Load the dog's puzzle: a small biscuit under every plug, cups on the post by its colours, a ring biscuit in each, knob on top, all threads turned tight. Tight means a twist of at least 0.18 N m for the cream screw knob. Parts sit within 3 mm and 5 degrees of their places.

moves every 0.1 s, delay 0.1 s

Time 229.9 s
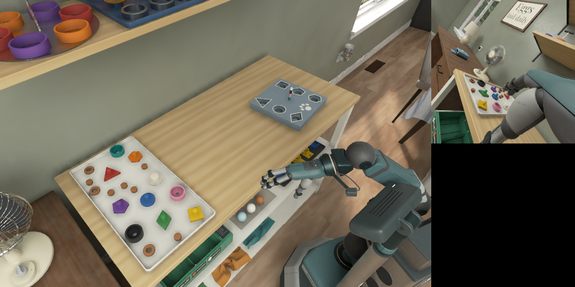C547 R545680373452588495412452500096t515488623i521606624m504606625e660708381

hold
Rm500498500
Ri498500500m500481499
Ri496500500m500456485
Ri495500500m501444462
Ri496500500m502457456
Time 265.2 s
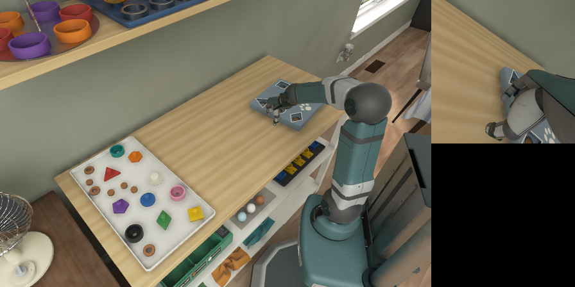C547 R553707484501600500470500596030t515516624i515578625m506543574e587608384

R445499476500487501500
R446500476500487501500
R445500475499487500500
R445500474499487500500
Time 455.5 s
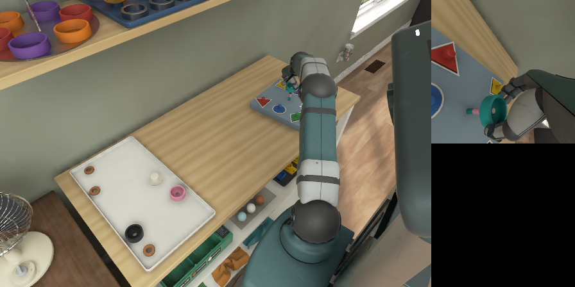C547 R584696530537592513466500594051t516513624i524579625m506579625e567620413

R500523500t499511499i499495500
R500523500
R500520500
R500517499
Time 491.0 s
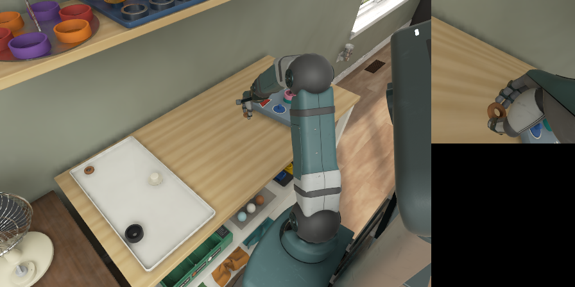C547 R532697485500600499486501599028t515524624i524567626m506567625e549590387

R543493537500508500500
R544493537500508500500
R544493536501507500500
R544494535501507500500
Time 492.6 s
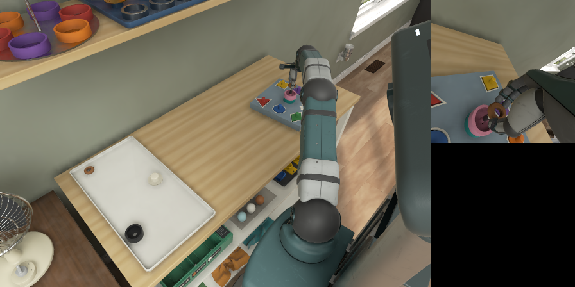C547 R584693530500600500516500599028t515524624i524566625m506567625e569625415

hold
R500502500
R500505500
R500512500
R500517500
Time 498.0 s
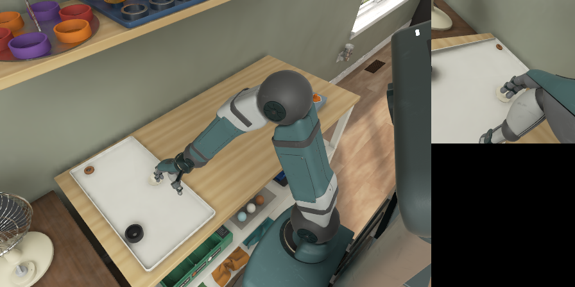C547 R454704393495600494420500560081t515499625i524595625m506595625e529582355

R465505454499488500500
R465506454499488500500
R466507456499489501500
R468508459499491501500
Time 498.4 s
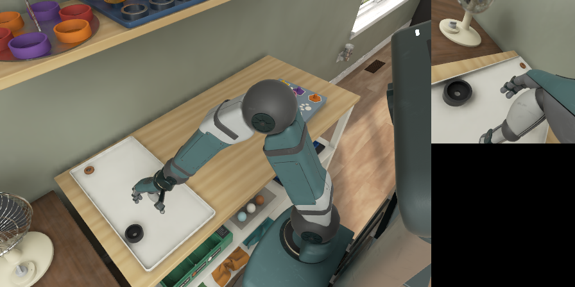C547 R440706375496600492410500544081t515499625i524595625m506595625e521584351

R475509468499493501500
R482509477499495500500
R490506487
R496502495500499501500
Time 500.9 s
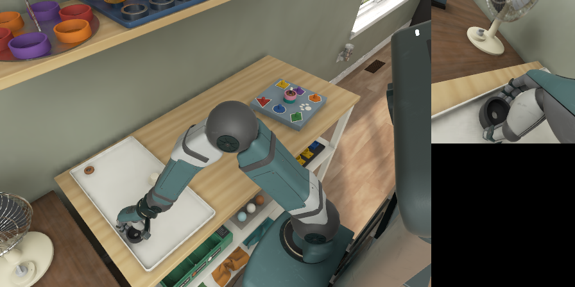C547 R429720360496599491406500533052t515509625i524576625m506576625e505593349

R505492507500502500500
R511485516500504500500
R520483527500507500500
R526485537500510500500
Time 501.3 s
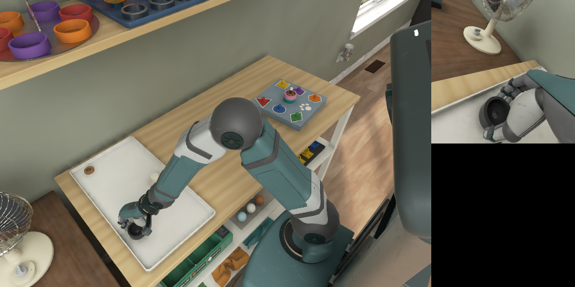C547 R431716363496599491407499536051t515509624i524575625m506575625e509591350

R530488543500512499500
R532490546500512499500
R532492547500513500500
R533493547500513500500
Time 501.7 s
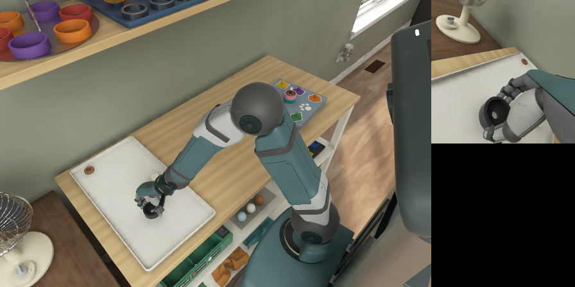C547 R443711380495599491414500550051t515509624i524575625m506575625e518586354

R534494547500513499500
R534494547500513499500
R534495548501513500500
R534494548501514500500
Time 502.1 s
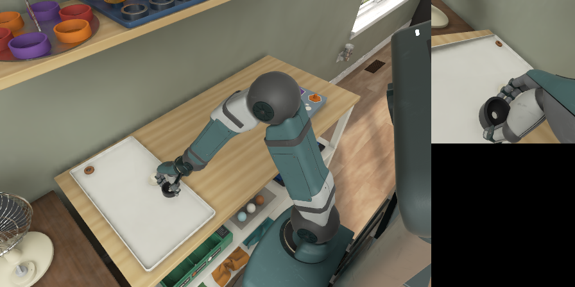C547 R456708399493599492425500566051t515509624i524575625m506575625e526584359

R534494548500514500500
R535494548500513499500
R536495547500513499500
R536494547501513500500
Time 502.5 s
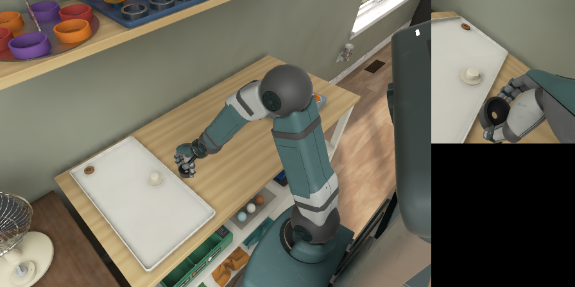C547 R470706418492599493440500580051t515509624i524575625m506575625e532583364

R537494546501513500500
R538494545500513500500
R538494545500513499500
R539494545500512499500
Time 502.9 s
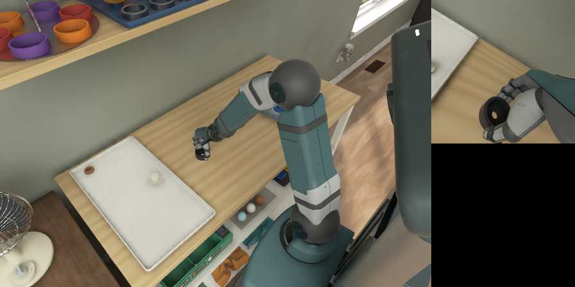C547 R484703437490599495456500590051t515509624i524575625m506575625e537583369

R539494544501512500500
R540494543501511500500
R540494543501511499500
R541494542500511500500
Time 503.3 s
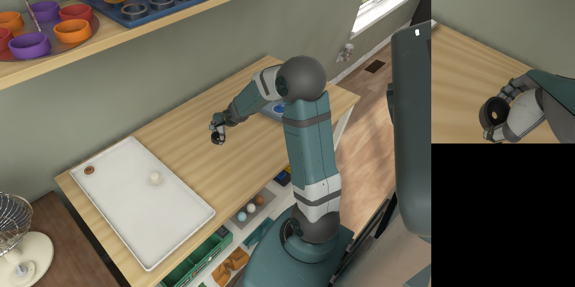C547 R500700455490599497473500596051t515509624i524575625m506575625e541585374

R541493541500510500500
R542493540501510500500
R542494539501510500500
R542494538500509500500
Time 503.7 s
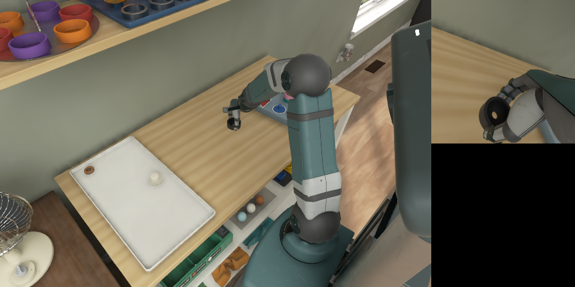C547 R516698473490599499488500599051t515509624i524575625m506575625e546587381

R543493538500509499500
R544493537501509500500
R544494536501508500500
R544494535500508500500
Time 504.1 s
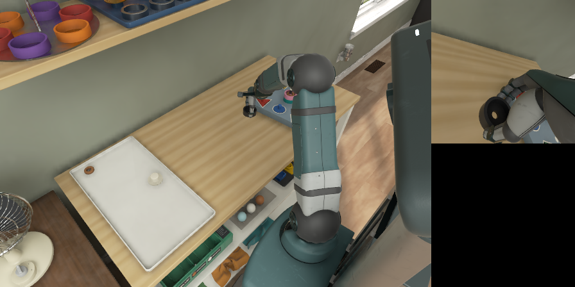C547 R534695489490599500502500600051t515509624i524575625m506575625e551592389

R544493535500508500500
R544493535501507500500
R544494535501507500500
R544494534501507500500
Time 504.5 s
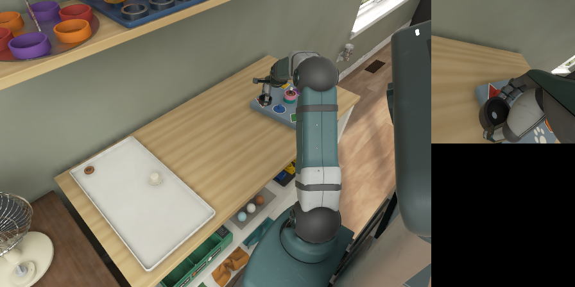C547 R552692504490599501514501599051t515509624i524575625m506575625e557598397

R544495534500506500500
R543496534500506500500
R542498534501506500500
R540500532501505500500
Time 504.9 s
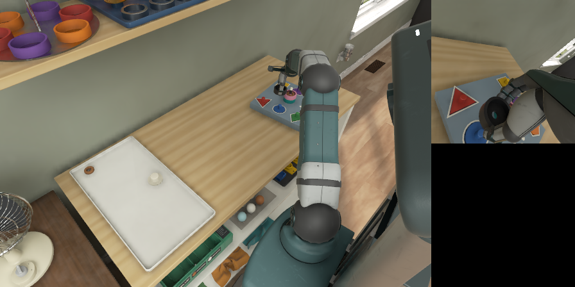C547 R570690519490599501523501597051t515509624i524575625m506575625e564609407

R531505524501504500500
R521508516
R510505508501501499500
hold
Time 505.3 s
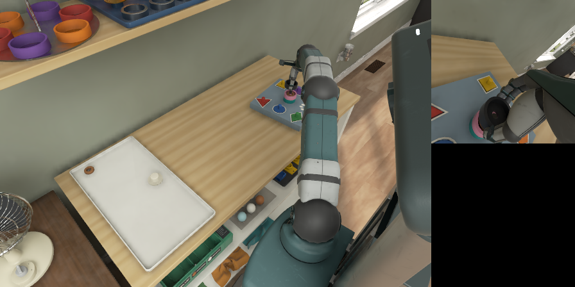C547 R584692530490599502529501596051t515509624i524575625m506575625e570623414

hold
hold
R500501500
R500504500
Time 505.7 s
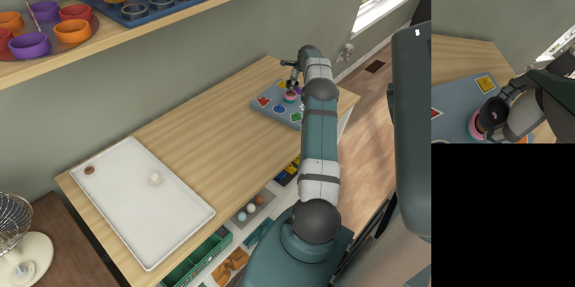C547 R584692531490600503529500596051t515509624i524575625m506575625e570624415

R500511499
R500517500
R500519500
R500517500
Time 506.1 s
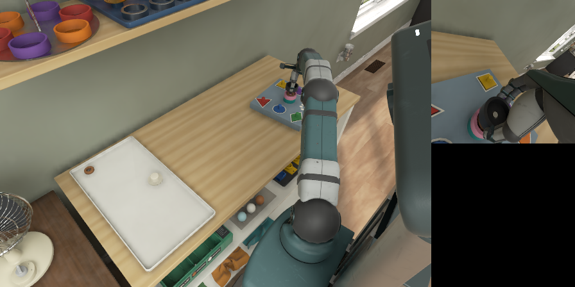C547 R585697531491600503529500596051t515509624i524575625m506575625e570626415

R500510500
Rt502512499i499494499
hold
hold
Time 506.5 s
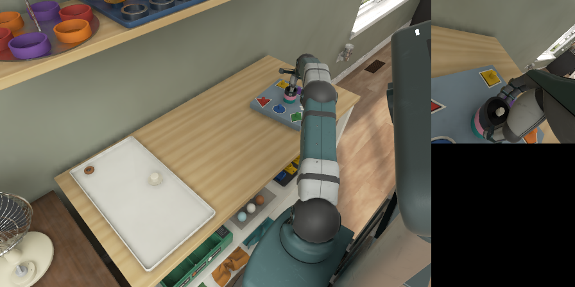C547 R585702531490600503529500596051t515509624i524575625m506575625e570628416

hold
R500500500t500509500i499495500m500496499
R500501499t500503500i500498500m500499500
Rt500499500i500501500m500501500
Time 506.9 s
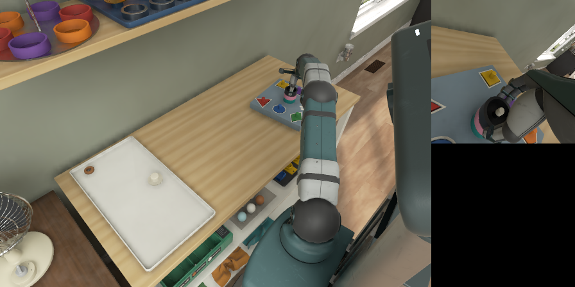C547 R585701531491600503529500596051t516509624i524575625m506575625e570628416

R499498500500500500500t500497500i500503500m500503500
R493490497500499500500t500495500i500505500m500505500
R485482493500497499500t500493500i500512500m500513500
R471481486500493498500t499497500i500510500
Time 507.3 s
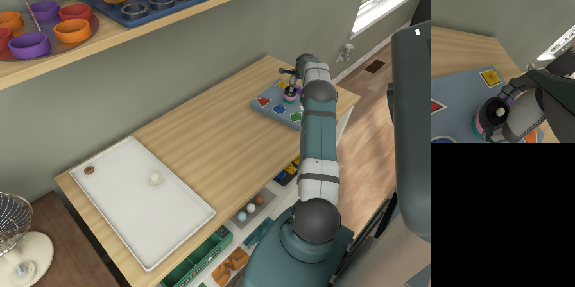C547 R584700530490600503529500596057t516506624i524577626m506578626e570626416

R458485480500490497500t499502500m500508499
R451491477500488496500t499504500m500502499
R448496476501487496500t500504500m500499500
R447500475501487496500
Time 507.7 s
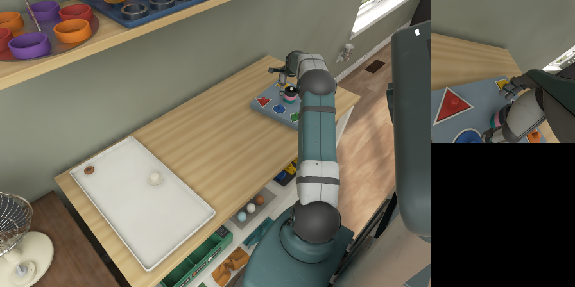C547 R568694523495600503516498599069t515504624i524587626m506589625e563613409

R447502475500487496500
R447502476500487496500
R446503476500486497500
R446503475501486496500
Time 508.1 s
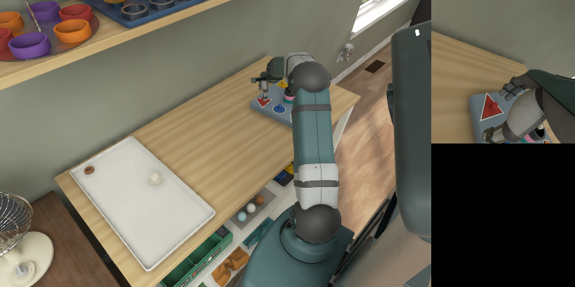C547 R546694512500600504496496600067t515506624i524587626m506588626e555604402

R447503476501486497500
R447503475501486497500
R446503475501486497500
R446503475501485497500
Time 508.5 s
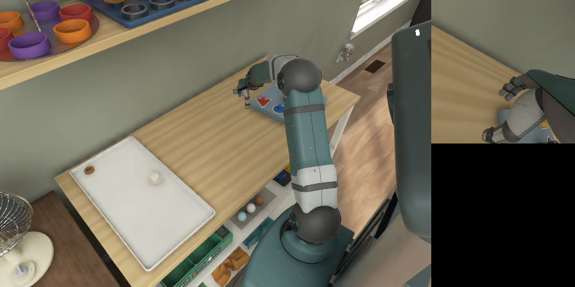C547 R524696502505600506475495597066t515506624i524587626m506588626e546599397

R446504475501485496500
R447503475502485497500
R447503475502485497500
R447503474502485497500
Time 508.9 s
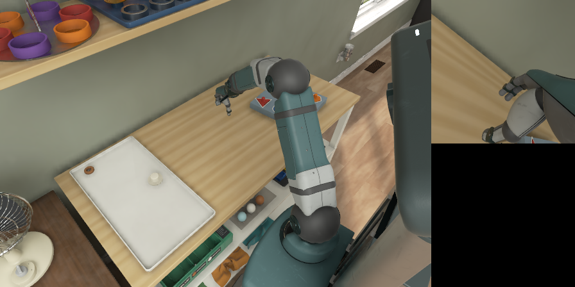C547 R502697491508599510454495588066t515506624i524587626m506588626e538597392

R446503474502485497500
R446503474503485497500
R447504474503485497500
R447504474503485497500
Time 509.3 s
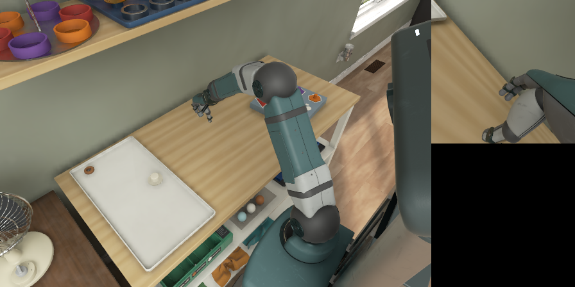C547 R480698481511598516434495575066t515506624i524587626m506588626e530597389

R447503474503486498500
R447503474503486498500
R448503473503486497500
R448503473503486497500
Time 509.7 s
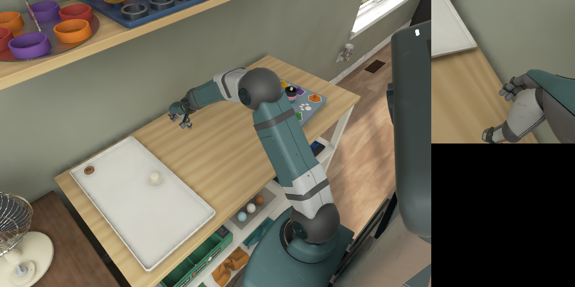C547 R458700470510597523419495559066t515506624i524587626m506588626e522599386

R447503473503486498500
R447503474504486498500
R448504474504486498500
R448504473504487498500
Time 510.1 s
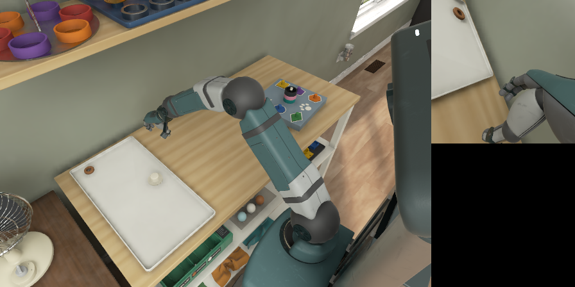C547 R436701459509595530409496540066t515506624i524587626m506588626e512603383

R448503473504487499500
R449503474504487499500
R449504474504487498500
R449504474504488499500
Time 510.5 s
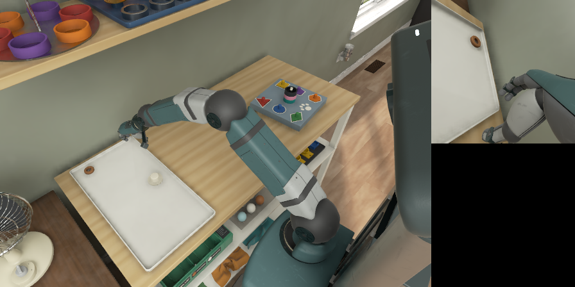C547 R414702449505593536402497521066t515506624i524587626m506588626e502610380

R449504473504488499500
R449505473504489499500
R450507474504489499500
R451509475503490500500
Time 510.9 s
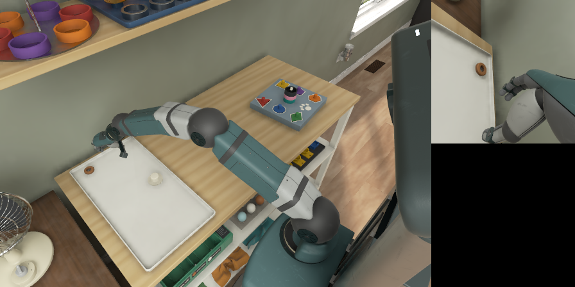C547 R392704438500591542400499503066t515506624i524587626m506588626e491622377

R454510477503491500500
R463510482502493500500
R475509487501496501500
R487505493501498501500
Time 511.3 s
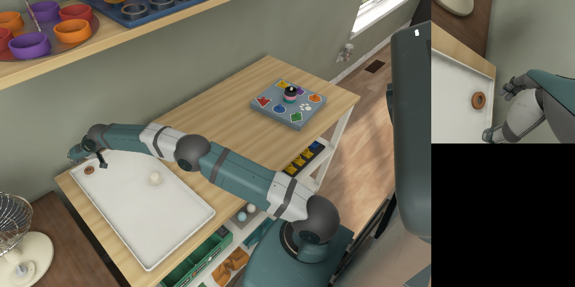C547 R373708429496589545401501490066t515506624i524587626m506588626e482642374

hold
hold
hold
hold
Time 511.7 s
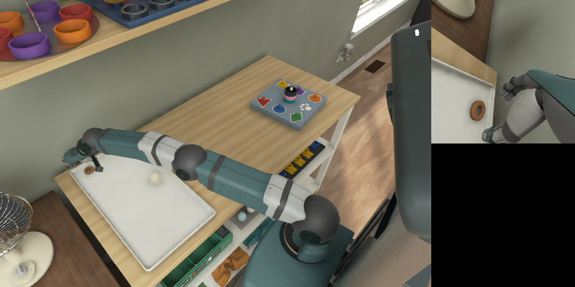C547 R370710427494589546401500488066t515506624i524587626m506588626e480648374

hold
Rt500498500i499503500m500494498
Rt500493501i497509501m499478490
Rt500486500i494515499m499463472
Rt500484499i493514498m500464460
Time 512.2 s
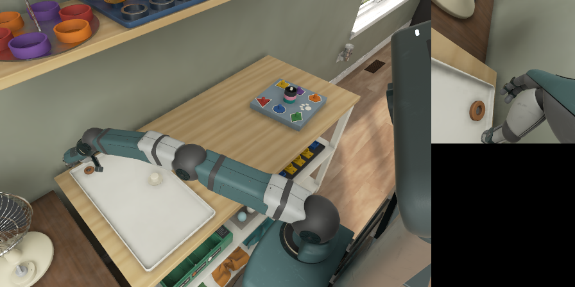C547 R370710427494589546401500488067t515502625i522594626m505574620e480648374

Ri494509497m502478460
hold
hold
Ri500501500
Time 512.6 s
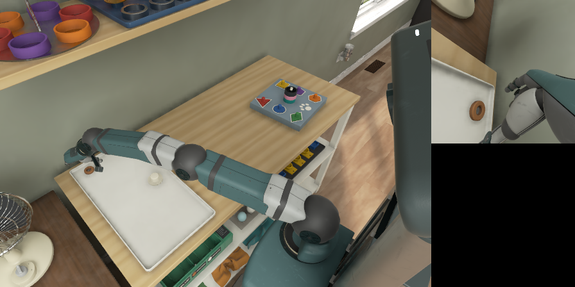C547 R370710427494589546401500488071t515489623i515605624m506544576e480648374

Rm500500499
Rt500510501i500490502
R500501500t500517501i500488502
R500503500i500487501
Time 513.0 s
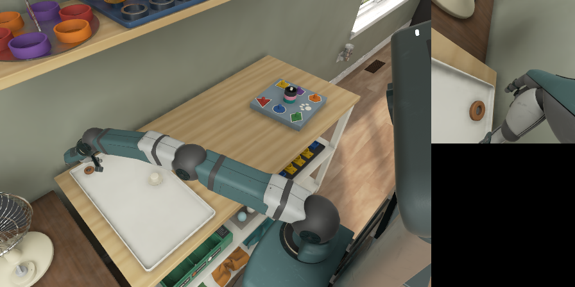C547 R370710427494589546401500488064t515493624i515600625m506544575e480648374

R500505501t500512500i500488500
R500506501t500514500i500488500
R500508500t500508500i500488500
R501510500t500507500i500489500
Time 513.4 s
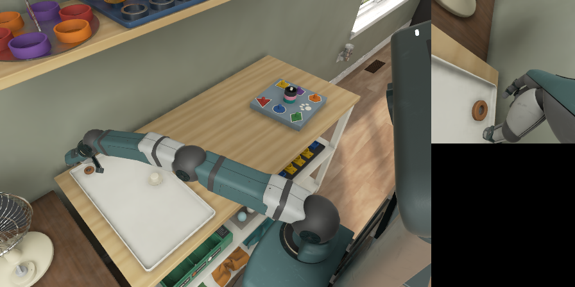C547 R370712427494589546401500488039t515511624i515585625m506544575e480649374

R501515500t500504500i500495500
R500519500t500503500i500496500
R499517500t500503500
R500512500t500501500i500497500m500500499
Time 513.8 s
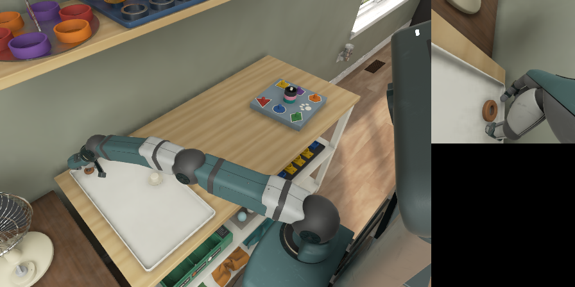C547 R370719427494589546401500488030t515516624i515577625m506544575e480653374

R500505500t500505499i500493499m500500498
Rt500502500i500497500m500500499
R500500500t500501500i500502500m500500501
Rm500500501
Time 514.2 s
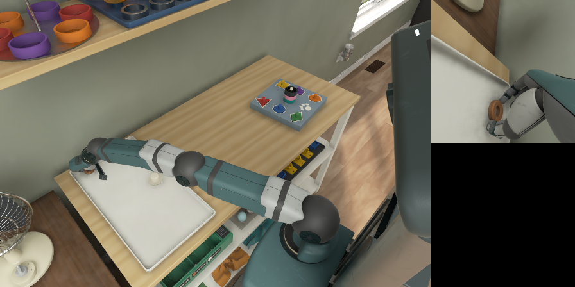C547 R370721427494589546401500488024t515519624i516572625m506544573e480655374

Rt500504500i500496500
Ri500495500
Rt500505500
Rt500504500i500495500
